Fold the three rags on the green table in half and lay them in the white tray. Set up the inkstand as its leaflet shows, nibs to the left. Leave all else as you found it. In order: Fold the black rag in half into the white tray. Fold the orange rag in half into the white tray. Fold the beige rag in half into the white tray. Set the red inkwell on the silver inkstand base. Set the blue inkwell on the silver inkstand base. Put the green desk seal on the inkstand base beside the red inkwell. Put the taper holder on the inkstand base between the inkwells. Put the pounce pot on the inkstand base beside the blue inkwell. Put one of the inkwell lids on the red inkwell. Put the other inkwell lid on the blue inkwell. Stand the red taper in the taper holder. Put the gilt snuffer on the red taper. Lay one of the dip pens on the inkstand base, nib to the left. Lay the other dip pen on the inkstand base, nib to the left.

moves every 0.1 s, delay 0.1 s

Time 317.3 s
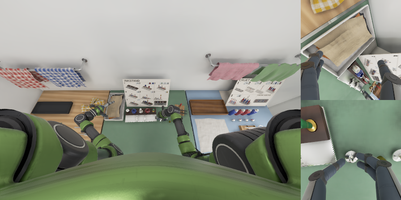C563 R523731317500600500600500500026t500478645i512521647m488521646e554654234 L406707334532583546553444563126t500575645i512426647m488426647e444654244 E500563

hold
hold
Rt500504500i500496500m500497500
Ri500495500m500496500
Rt500504500i500495500m500496500
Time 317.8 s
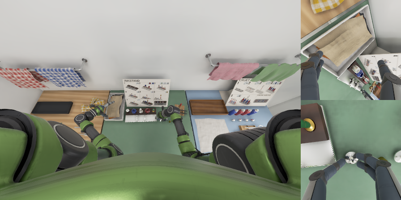C563 R523732317500600500600500500023t500480645i512519647m488520646e554654235 L406707334532583546553444563126t500575645i512426647m488426647e444654244 E500563

Rt500504500i500495500m500496500
Rt500504500i500495500m500496500
Rt500504500i500495500m500496500
Rt500504500i500495500m500496500
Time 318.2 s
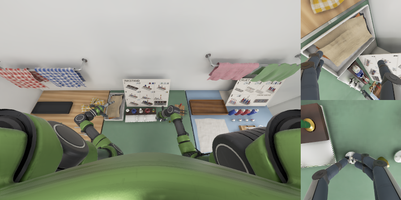C563 R523732317500600500600500500012t500485645i512514647m488515646e554654234 L406707334532583546553444563126t500575645i512426647m488426647e444654244 E500563

Rt500504500i500494499m500496500
R500500499t500499500i500494499m500496500
Rt500499500i500494499m500496500
Ri500499500m500496500
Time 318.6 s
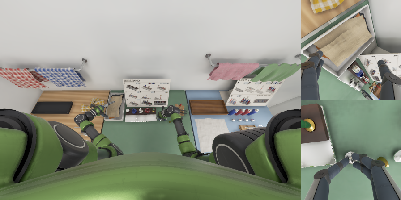C563 R523731317500600500600500500007t500486646i512510647m488511646e554654234 L406707334532583546553444563126t500575645i512426647m488426647e444654244 E500563

Rm500496501
Rm500496500
Rt500502499i500497499m500499499
Rt500505498i500495498m500498498
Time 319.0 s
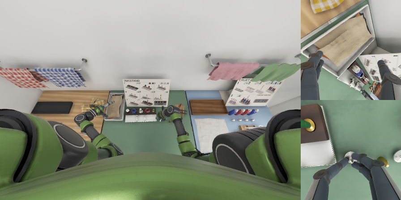C563 R523731317500600500600500500006t500486646i512510647m488508647e554654235 L406707334532583546553444563126t500575645i512426647m488426647e444654244 E500563

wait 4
Rm500499500
hold
hold
R500497499
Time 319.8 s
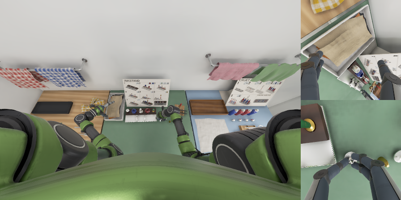C563 R523731317500600500600500500004t500487645i512509647m488507646e554654235 L406707334532583546553444563126t500575645i512426647m488426647e444654244 E500563

R500492499
R498485500
R495479501
R488474504
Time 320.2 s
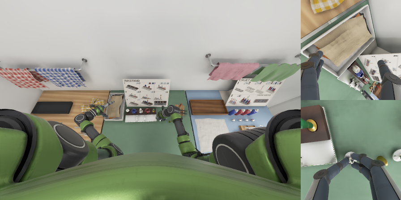C563 R523729317500600500600500500004t500487645i512509647m488507646e554654234 L406707334532583546553444563126t500575645i512426647m488426647e444654244 E500563

R482471507
R477468510
R474469511
R471476514
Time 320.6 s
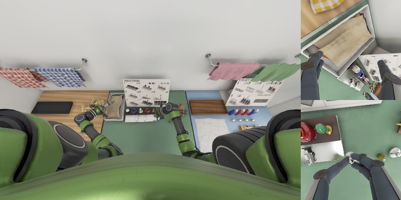C563 R518720320500600500600500500004t500487645i512509647m488507646e555654236 L406707334532583546553444563126t500575645i512426647m488426647e444654244 E500563

R468484517
R465490519
R464492520
R464492521
